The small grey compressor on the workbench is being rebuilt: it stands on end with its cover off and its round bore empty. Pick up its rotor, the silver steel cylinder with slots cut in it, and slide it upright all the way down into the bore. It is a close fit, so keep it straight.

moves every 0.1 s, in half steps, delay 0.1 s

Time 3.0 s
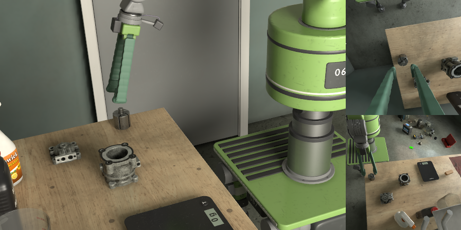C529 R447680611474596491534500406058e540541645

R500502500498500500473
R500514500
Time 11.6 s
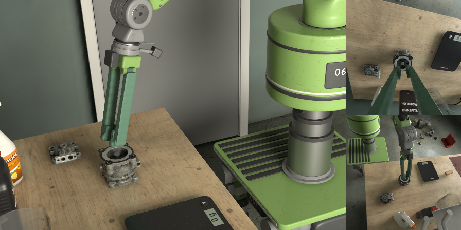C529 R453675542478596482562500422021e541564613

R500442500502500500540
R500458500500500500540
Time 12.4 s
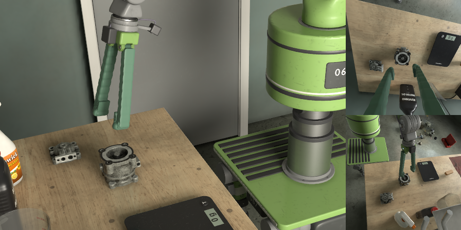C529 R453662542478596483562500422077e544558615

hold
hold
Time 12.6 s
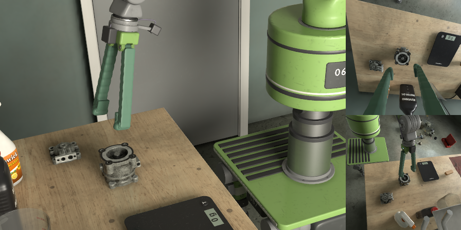C529 R453662542478596483562500422081e544558615

hold
hold
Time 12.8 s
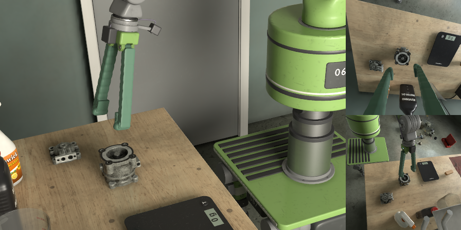C529 R453662542478596483562500422081e544558615

R498502500
hold
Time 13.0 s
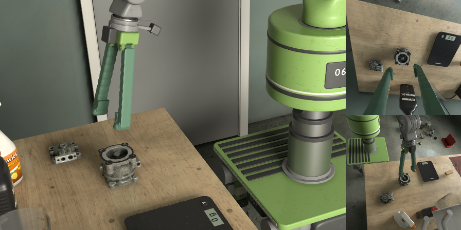C529 R453662542478596483562500422081e544558615

hold
hold
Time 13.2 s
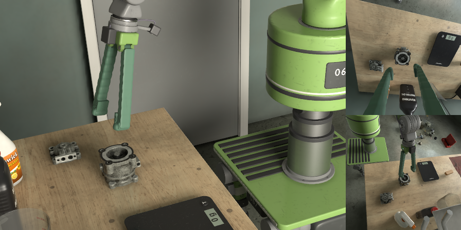C529 R452662542478596483562500422081e544558615

hold
hold
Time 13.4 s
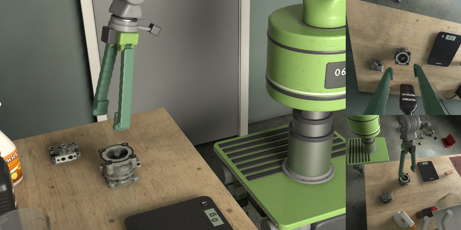C529 R452662542478596483562500422081e544558615

hold
hold
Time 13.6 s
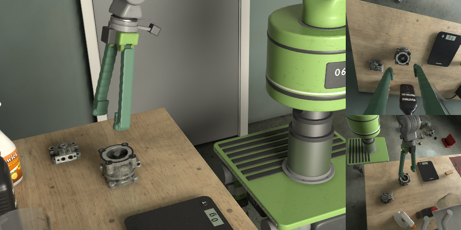C529 R452662542478596483562500422081e544558615

hold
hold
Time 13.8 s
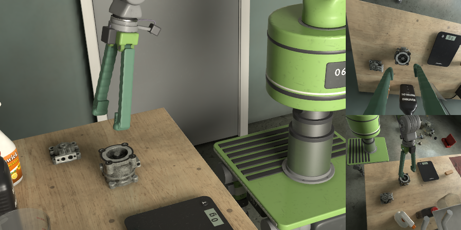C529 R452662542478596483562500422081e544558615

hold
hold
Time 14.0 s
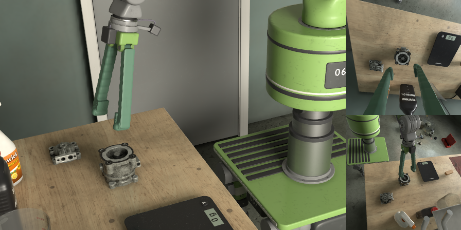C529 R452662542478596483562500422081e544558615

hold
hold
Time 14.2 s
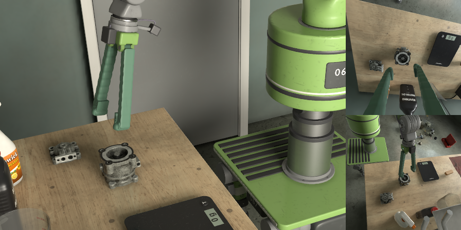C529 R452662542478596483562500422081e544558615

hold
hold
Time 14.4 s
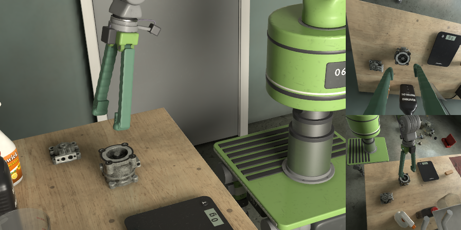C529 R452662542478596483562500422081e544558615

done
